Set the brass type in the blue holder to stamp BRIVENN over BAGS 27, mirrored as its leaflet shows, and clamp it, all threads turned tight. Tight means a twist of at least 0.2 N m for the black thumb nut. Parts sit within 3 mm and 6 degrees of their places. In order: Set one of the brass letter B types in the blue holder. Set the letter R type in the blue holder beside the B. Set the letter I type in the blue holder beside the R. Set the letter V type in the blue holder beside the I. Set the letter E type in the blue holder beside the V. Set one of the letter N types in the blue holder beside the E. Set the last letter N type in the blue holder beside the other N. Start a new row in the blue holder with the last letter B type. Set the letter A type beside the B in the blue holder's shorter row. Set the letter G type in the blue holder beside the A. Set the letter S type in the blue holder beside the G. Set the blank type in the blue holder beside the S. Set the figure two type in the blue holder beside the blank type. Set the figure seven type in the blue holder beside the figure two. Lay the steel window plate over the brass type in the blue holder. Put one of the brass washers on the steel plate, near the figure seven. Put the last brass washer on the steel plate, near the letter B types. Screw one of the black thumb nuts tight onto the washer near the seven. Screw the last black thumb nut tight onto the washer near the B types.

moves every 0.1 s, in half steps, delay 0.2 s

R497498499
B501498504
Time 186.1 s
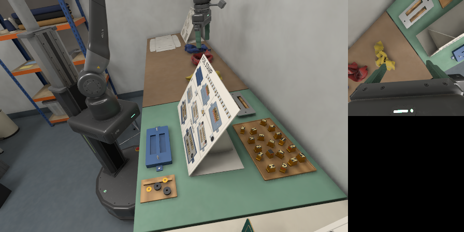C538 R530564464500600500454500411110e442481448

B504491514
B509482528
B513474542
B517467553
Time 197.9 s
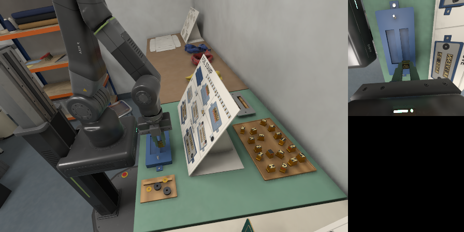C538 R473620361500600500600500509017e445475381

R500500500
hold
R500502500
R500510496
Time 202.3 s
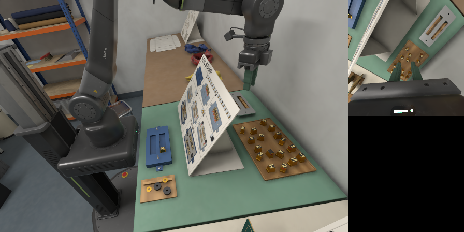C538 R556582377499600500566501575026e469487388

R502634500500478498500
R500622500500482500500
R498598500500488500500
R498566500500494498500
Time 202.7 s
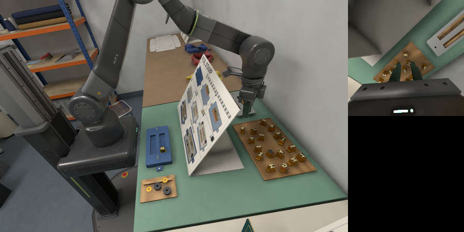C538 R557611377500600500552500585026e482496389

R498534500500496498500
hold
hold
hold
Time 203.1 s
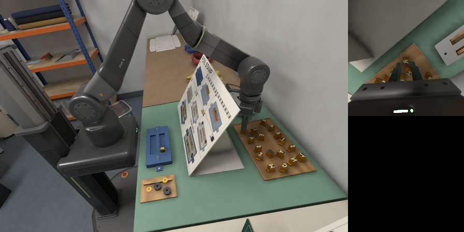C538 R557624377500600500548500588026e489503389

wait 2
R498506500500498500500
R498514502500496500500
R498520502500496500500
R498520500
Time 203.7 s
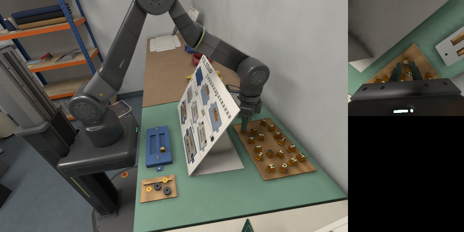C538 R557625377500600500547500588026e489503389

R498514500
R498508500
hold
hold
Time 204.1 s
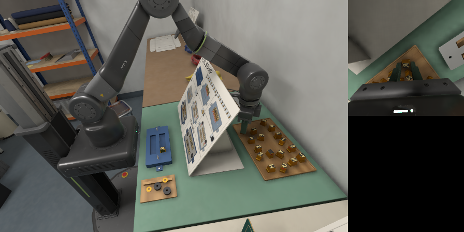C538 R557629377500600500546500589026e491505389

R498498500500500500474
hold
hold
hold
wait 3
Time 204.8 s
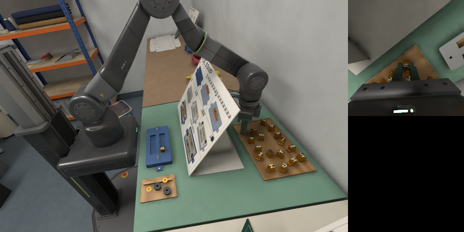C538 R557629377500600500546500589017e492506389

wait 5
R498482500
R498458500
R498424500
R498396500500502500500
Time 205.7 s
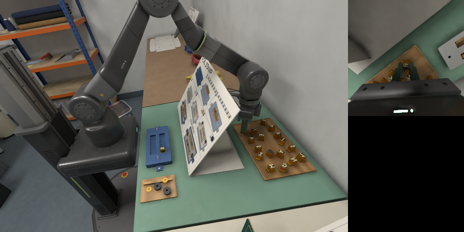C538 R557627377500600500546500589017e491505389

R496376500500510500500
R498366500500522500500
R498364500500548500500
R496364500500574500500
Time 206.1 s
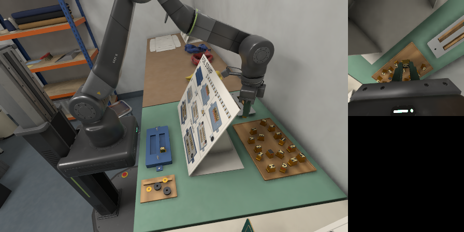C538 R556600377500600500553500585017e478493389

R488364499500592500500
R476368498500602500500
R448382494500606500500
R420400490500608502500
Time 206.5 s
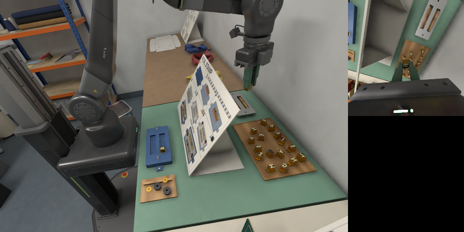C538 R554571376501600500594500534017e466484388

R393430484500610502500
R375464483500608500500
R369498483500608500500
R371528481502608502500
